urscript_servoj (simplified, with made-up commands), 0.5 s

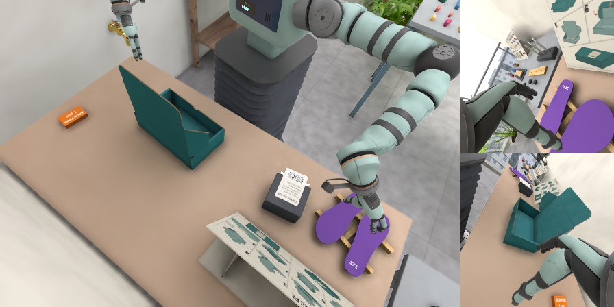R joints 30 85 -31 118 119 -62 -14, 401 -280 994, 0 0 -100, 45 89 0, 81, tips 13 -11 103, 18 88 105, 4 90 105. L joints 29 101 -47 96 87 -92 122, 353 640 974, -18 5 -98, -18 -98 -2, 81, tips 13 10 103, 18 -89 104, 3 -90 105. Torso joints 290. Base. Camera 785 511 1645, -41 -32 -86, -69 72 6
right: servoj([0.5305, 1.4891, -0.5336, 2.0585, 2.0811, -1.0744, -0.2487])
right: rq_move(0)
right: set_thumb([0.013, -0.011, 0.103])
right: set_index([0.018, 0.088, 0.105])
right: set_middle([0.004, 0.090, 0.105])
left: servoj([0.5034, 1.7671, -0.8186, 1.6799, 1.5250, -1.6038, 2.1321])
left: rq_move(0)
left: set_thumb([0.013, 0.010, 0.103])
left: set_index([0.018, -0.089, 0.104])
left: set_middle([0.003, -0.090, 0.105])
set_torso([0.290])
set_base([0.000, 0.000, 0.0000])

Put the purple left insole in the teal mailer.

right: servoj([0.5296, 1.4899, -0.5332, 2.0582, 2.0818, -1.0744, -0.2500])
right: set_thumb([0.013, -0.010, 0.103])
right: set_index([0.018, 0.089, 0.104])
left: servoj([0.4861, 1.5357, -0.8596, 1.2114, 1.4863, -1.5332, 2.0445])
set_base([0.000, 0.000, 0.0001])
